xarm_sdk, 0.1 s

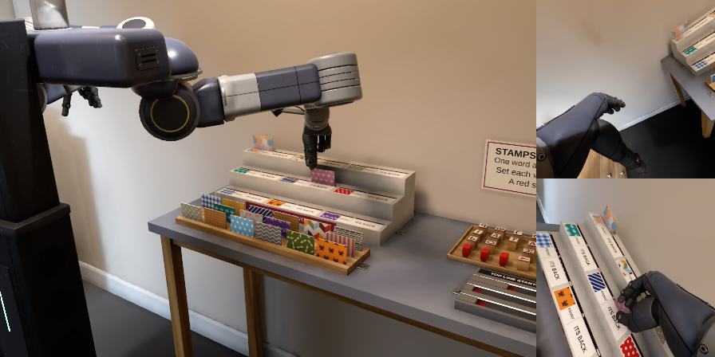R 601 -249 154, -1 0 -100, 91 43 -1, 13, tips 15 33 125, 24 61 126, 6 61 126, -9 40 65, -22 39 59. L 372 350 320, 0 0 -100, -100 0 0, 96, tips 15 12 123, 21 -106 124, 4 -106 125, -13 -107 122, -28 -104 102. Base. Camera -626 -808 589, 82 47 -33, 48 -88 -5
right.set_servo_cartesian([600.9, -248.8, 154.3, -179.4, 0.0, 115.2])
right.set_gripper_position(115)
right.move_thumb(14.9, 32.8, 124.7)
right.move_index(24.0, 60.6, 125.7)
right.move_middle(5.8, 61.0, 125.6)
right.move_ring(-9.5, 39.7, 65.4)
right.move_little(-21.6, 39.2, 59.0)
left.set_servo_cartesian([372.1, 349.5, 320.1, 179.8, 0.1, -90.0])
left.set_gripper_position(850)
left.move_thumb(15.1, 12.0, 123.1)
left.move_index(21.1, -105.7, 124.2)
left.move_middle(4.0, -106.2, 125.3)
left.move_ring(-12.5, -106.9, 121.5)
left.move_little(-28.1, -104.4, 102.2)
base.move(0.0, 0.0, 0.0)

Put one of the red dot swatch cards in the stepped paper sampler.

right.set_servo_cartesian([580.8, -229.6, 153.7, -175.9, -0.2, 130.4])
right.set_gripper_position(120)
right.move_thumb(14.9, 32.6, 124.8)
right.move_middle(5.8, 60.9, 125.4)
right.move_little(-21.4, 39.2, 59.6)
left.set_servo_cartesian([371.8, 349.7, 320.0, 179.8, 0.1, -90.0])
base.move(-0.2, 0.3, 0.0)
